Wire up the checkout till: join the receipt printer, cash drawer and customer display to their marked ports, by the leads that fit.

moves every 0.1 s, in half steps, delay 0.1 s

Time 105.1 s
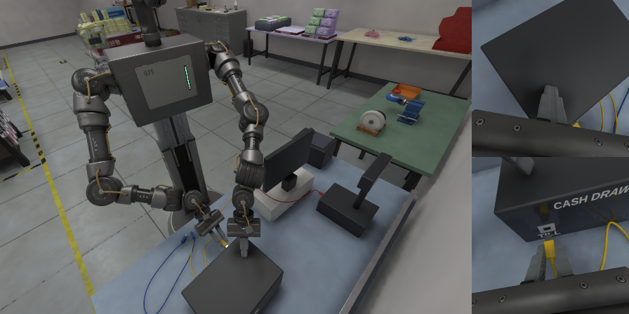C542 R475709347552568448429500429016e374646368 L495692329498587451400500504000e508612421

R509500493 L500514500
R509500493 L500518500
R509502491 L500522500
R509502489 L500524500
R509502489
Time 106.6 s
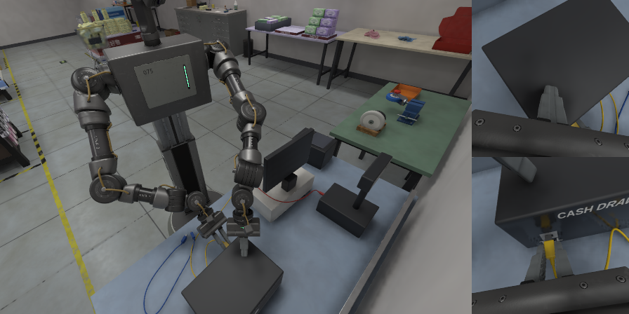C542 R478709345551569449430499429016e377645369 L495692329499586450400501503000e507612421

R505506491500500500500
R505506491500500498500
hold
hold
L500526500
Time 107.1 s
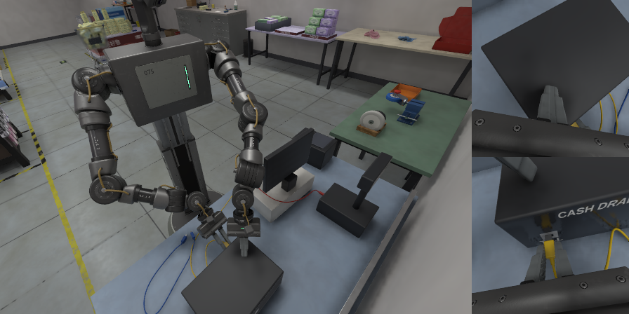C542 R478709345552569449430500429016e377645369 L495692329499587450400500503000e507612421

R505502489
R505502489498502498500
R504500487
R504502487
R505502489500500498500
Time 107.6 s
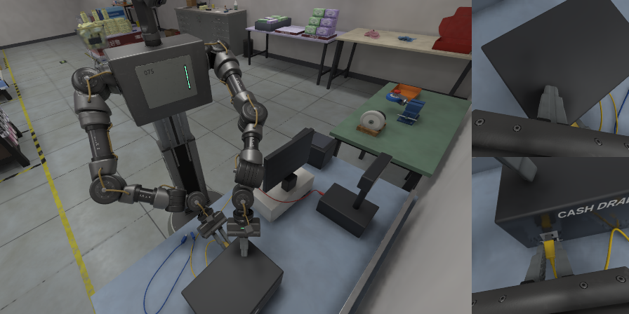C542 R478709345552568448430499429016e377645369 L495692329499587450400500503000e507612421

R505502489
hold
R505500489
hold
R504500487
hold
R502502488
hold
R505504489 L500526500
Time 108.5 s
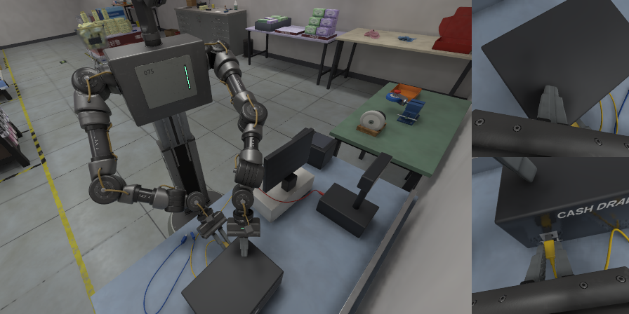C542 R478709345552568449430500429016e376645368 L495692329499587450400500503000e507612421

R507506489
R507508489
R507508491
R509506493
R509506495
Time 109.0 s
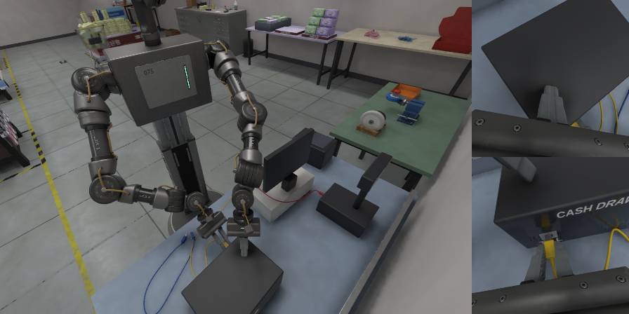C542 R478709345552568448430500429016e377645369 L495692329499587450400500503000e507612421

R510504497
R510502497
R510500497
R512498496
R512496496
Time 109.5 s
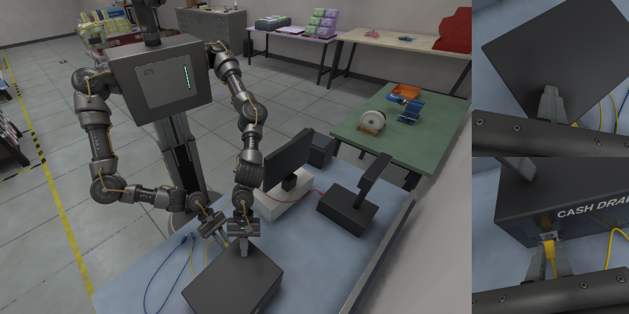C542 R478709345551568448429499430016e377645369 L495692329499587450400500503000e507612421

R512494496
R512492496
R509490495
hold
R504500487
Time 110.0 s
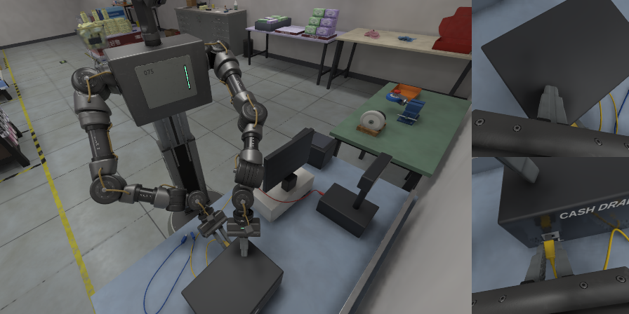C542 R478708345551568448430499429016e377645368 L495692329498587450400500504000e507612421

R502504486
R500506484
R499506482
R499510482
R500512484
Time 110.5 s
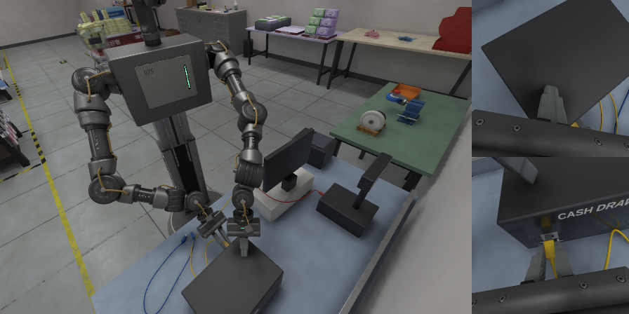C542 R478708345553568449430500429016e376645368 L495692329499587450400500504000e507612421

R502512486
R505510489
R507510491
hold
R503504492
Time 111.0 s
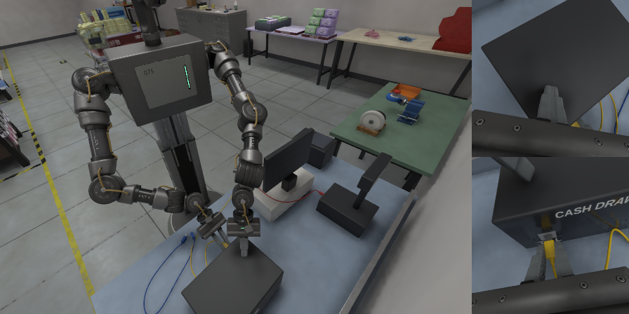C542 R478710344552568448430500429016e377645369 L495692329498587450400500504000e507612421

R501500492
R503500492
R505500489
R507500489502500500500
R506502487
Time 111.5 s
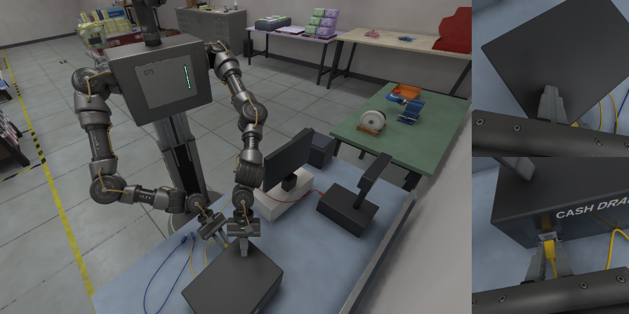C542 R478710344552569449430500428016e377645369 L495692329498587450400500504000e507612421

R508502487502500500500
hold
R510502486502500500500
R511502488
R511502488502500502500
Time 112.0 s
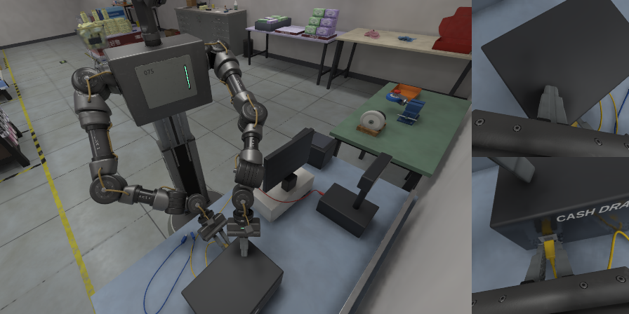C542 R479710343552570451431501428016e378645368 L495692329499587450400500504000e507612421

R510504486
R512504486
R512504486
R512504486502500500500
R512504484
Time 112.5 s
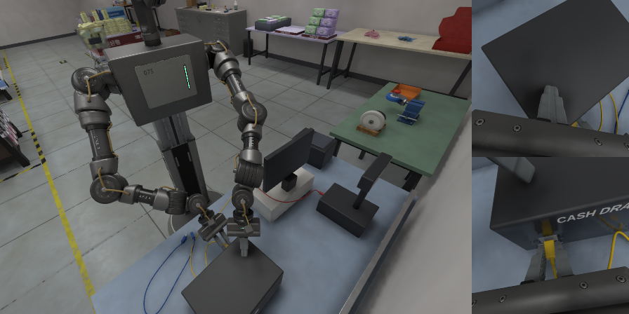C542 R479710343551571452431501428016e378645368 L495692329499587450400501503000e507612421

R514504484502500500500
R514504484500502500500
R503506494500500500500
hold
hold
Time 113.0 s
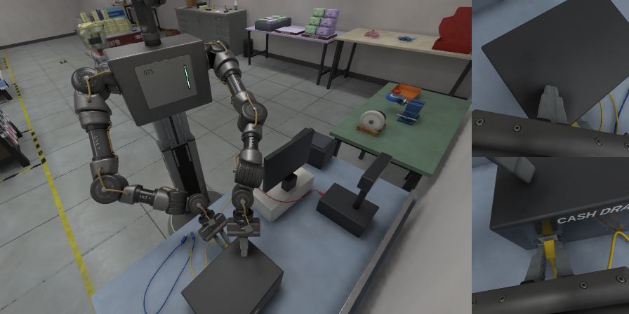C542 R479710343551571452431500428016e378645368 L495692329498587450400500504000e507612421

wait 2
R505506493
R509502491
R514498486
R516496482
R518492481
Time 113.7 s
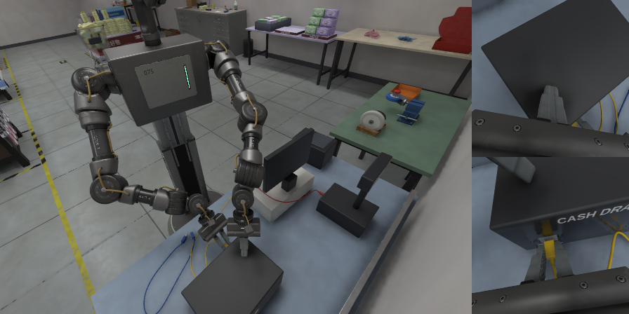C542 R479710343550573453431500428016e379644368 L495692329499587450400501503000e507612421

R521492479
R523494479
R523498479
R525504478
R523508477
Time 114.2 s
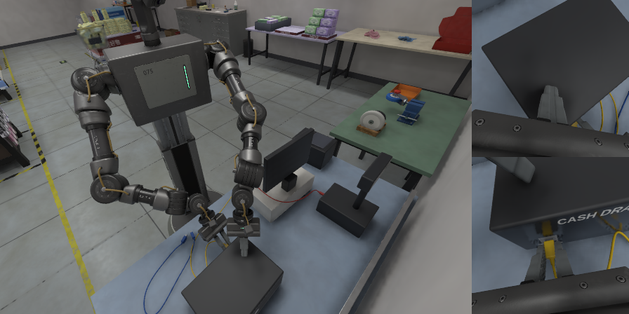C542 R479710343550573453431500428016e379644369 L495692329499587450400501503000e507612421

R523514475
R519516477
R517518479 L500526500
R517520477
R517518475
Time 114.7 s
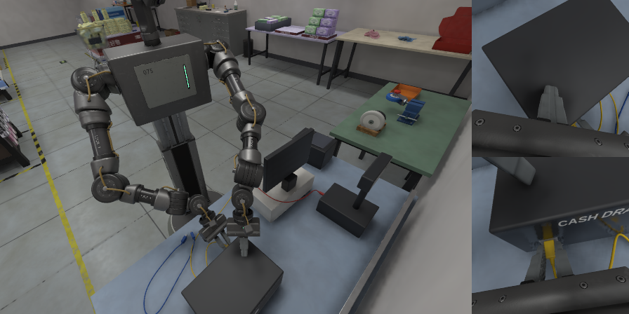C542 R480710342551571451431500428016e380644369 L495692329499586449400501503000e507612421

R516512473
R516508473
R519506475
R521504477
hold
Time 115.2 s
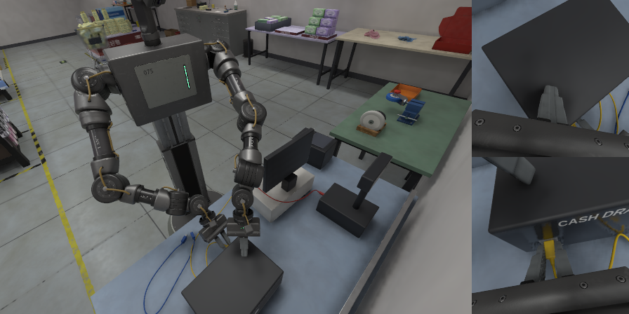C542 R480710342550572452431500428016e380644368 L495692329499586450400501503000e507612421

hold
hold
R501506496
R498504500
R496504501
hold
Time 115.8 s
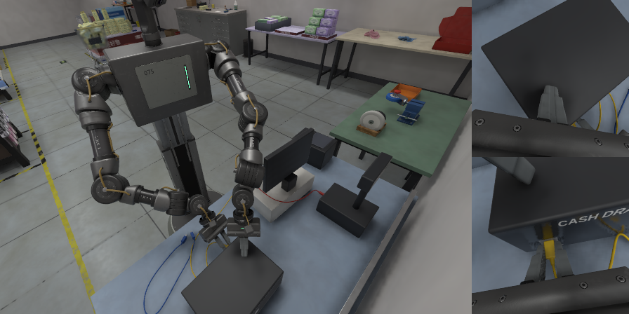C542 R480710342551571452431500428016e379644368 L495692329498587450400500504000e508612421

hold
R501502496
hold
hold
hold
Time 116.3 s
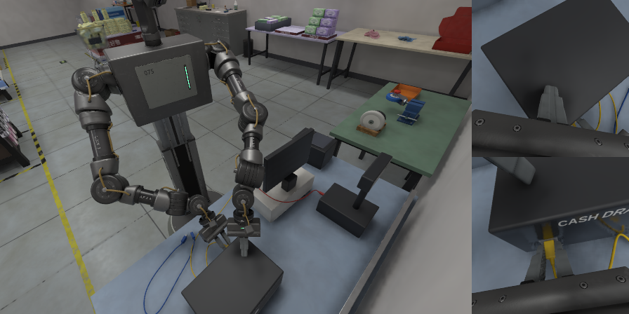C542 R480710342551572452431501428016e379644368 L495692329498587450400500504000e507612421

R501504496
hold
hold
hold
R501504496500500500520
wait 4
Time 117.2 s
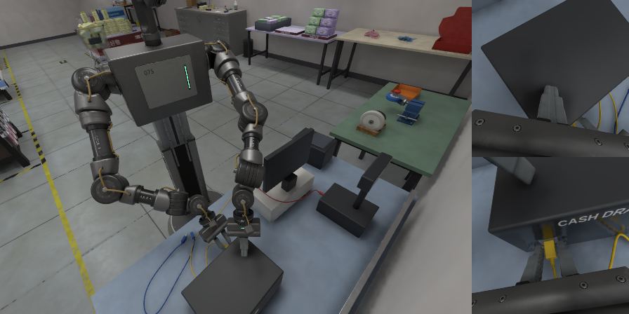C542 R480710342551571452431500428036e379644368 L495692329498587450400500504000e507612421

hold
R500500498502498500500 L500522502
R491482507503494495500 L499508506
R478462517505490491500 L496490513
R465440525508484485500 L489470522502502502500
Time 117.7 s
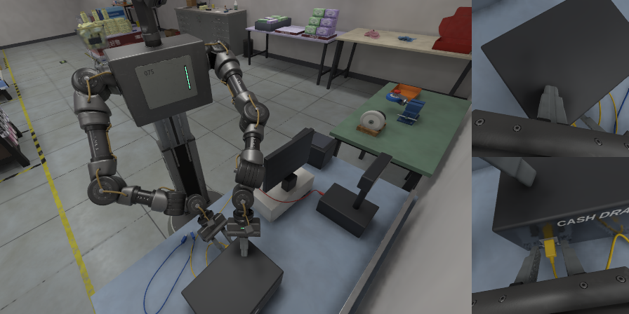C542 R477705344556570457435505424036e374644366 L494691331498587451400500504000e510612422

R454424531509478481500 L484450527500504502500
R441418528509474479500 L472456530498504502500
R435420523509474479500 L463472527499504504500
R427426514509474479500 L455490524501506504500
R424432509509474481500 L448502521499506504536
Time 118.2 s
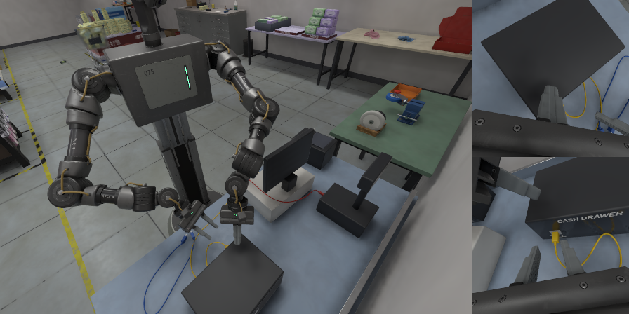C542 R461684350576560476456522413036e346634359 L485683338494587451400497508000e518610426

R420436505509476481500 L439512527497508505500
R416436504509476481500 L432518532495510505500
R416440504509478481500 L422522537492512503500
R419442499510478482500 L417530540492516501500
R427446496508480483500 L411534543490518501500
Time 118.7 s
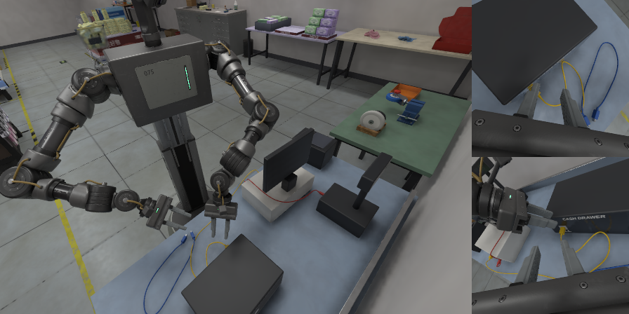C542 R441670351587549495476533409036e320619360 L468688346487584447402496517036e518618429

R437452497506482485500 L409536543488518502500
R445456498506486487500 L409540545488518502500
R451456499507486489500 L411538545488518502500
R451454499507486489500 L413540542488518502500
R453452496507486489500 L419542540488516502500
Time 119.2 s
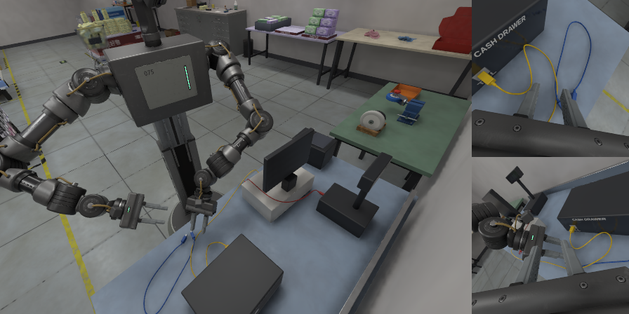C542 R426657350592539510493540409036e306607363 L444698357477578442406497534036e513629433

R455452494507488489500 L430544532490514499500
R461452495507488491500 L443540524492512501500
R471456496507490491500 L463536513494508501500
R479464497505492493500 L479530507
R490482499 L492516501
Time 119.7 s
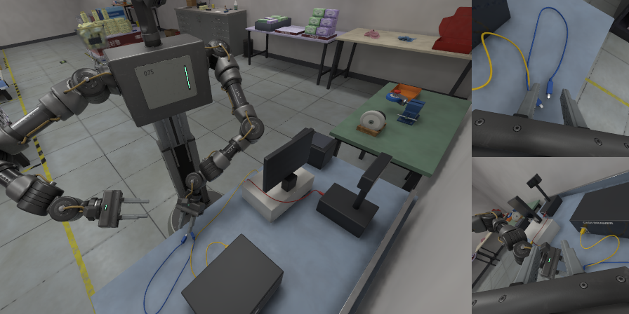C542 R417646349593530521505546411036e300599365 L431708362472574439409500542036e505636435

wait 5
L502500500
hold
hold
L500500500500500500487
L499506496498496500500
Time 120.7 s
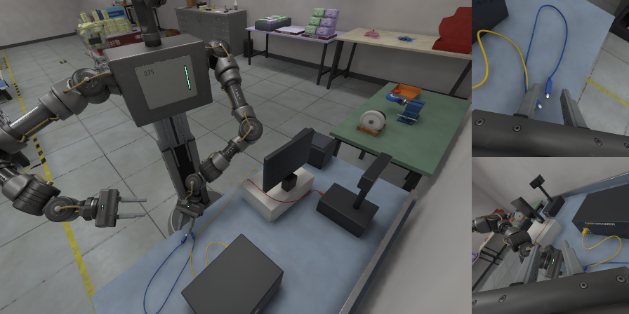C542 R416645349593530522506546411036e300599366 L431709362472574439409500542036e505636435

L497514490498492500500
L494522489498492500500
L494524487498492500500
L494528489
L497530492
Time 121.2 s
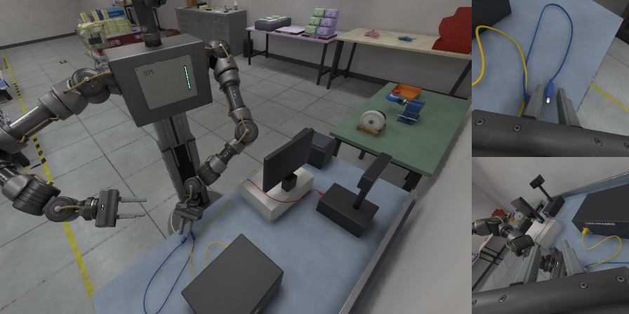C542 R416645349593530522506546411036e300599366 L430715359475573436407500536023e499639436

L497524496
L500518500
L503510506
L503504510
L503502510
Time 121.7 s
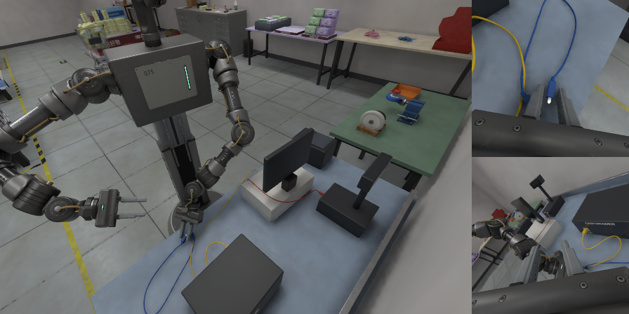C542 R416645349593530522506546411036e300599366 L430719359475573436407500536023e497641436

L505500507
hold
hold
hold
L500502500500500500477
hold
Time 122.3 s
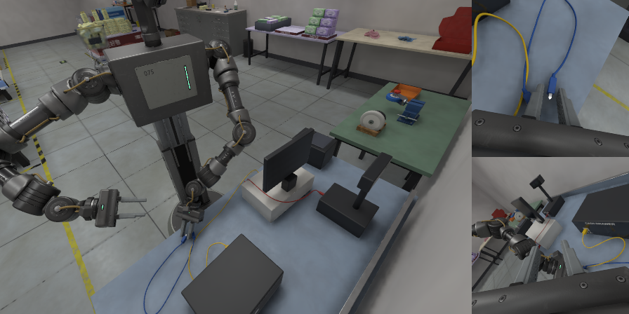C542 R416645349593530522506546411036e300599366 L431719360475573436407500536023e498641437

hold
hold
hold
hold
R500498500500498498500 L500490500497504496500
R498496500 L500474500495510493500
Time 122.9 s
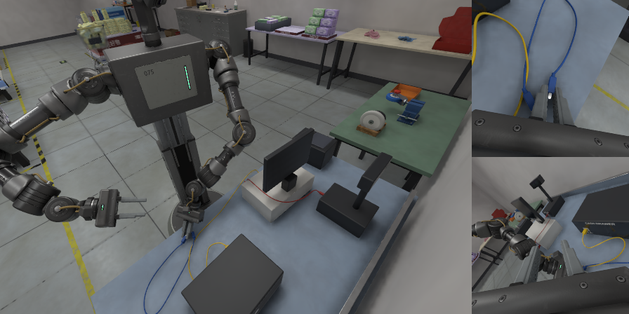C542 R416645349593529522507546411036e300599365 L431718360475573436407502538011e498641437

R498494500502498500500 L500456500492518489500
R496492501502498500500 L498442500492524485500
R496490501502498498500 L500434498489528481500
R496490501 L501432496487528480500
R496492501502498498500 L501432496487530480500
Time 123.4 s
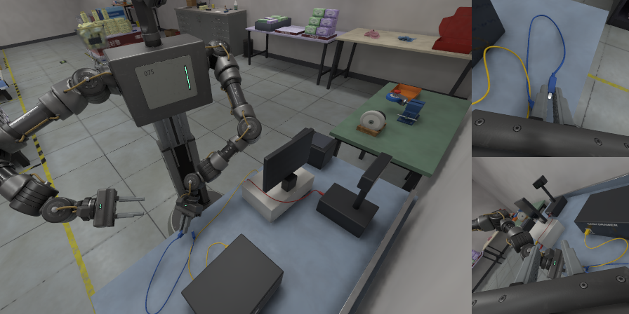C542 R415643349593528524508547412036e299598366 L431702360472571435420520556011e506630431

R496492501 L499434496487530482500
R498494500500498498500 L499434496487530482500
R500494502500496498500 L499436496489530481500
R500494502 L501436494489530479500
R498492500502498498500 L501436494487532480500
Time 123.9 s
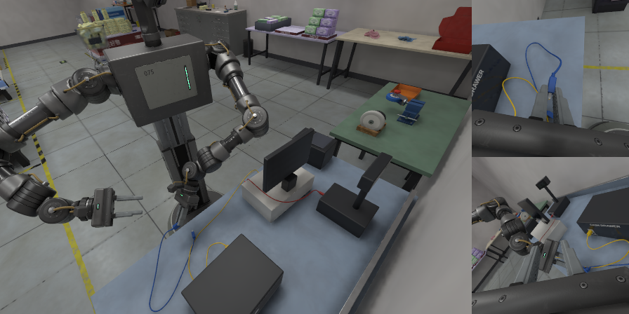C542 R415641349593527526511547412036e299598366 L431686359467569436441538571011e511615424

R498492500 L501434494487532482500
R498494502502498498500 L501434494487530482500
R500494502 L501432494487530482500
R500496502502498500500 L499430494485530480500
R500494502502496498500 L499428492485530480500
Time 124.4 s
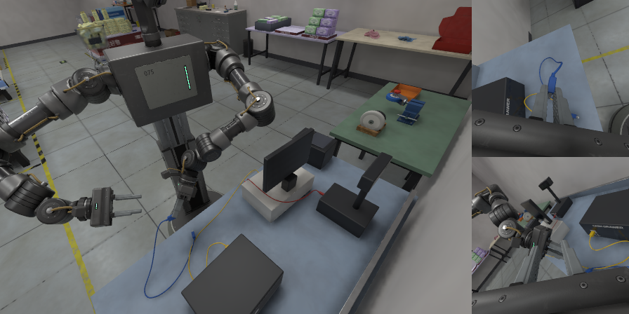C542 R414640349593525528514548414036e299597366 L431667357461567437473557578011e515597419

R500494502 L497424492485530480500
R500494502500498498500 L495420491485530480500
R501494504502498498500 L493418491485530482500
R503494504502496498500 L493420491485528482500
R503496504502496498500 L495426491483528480500
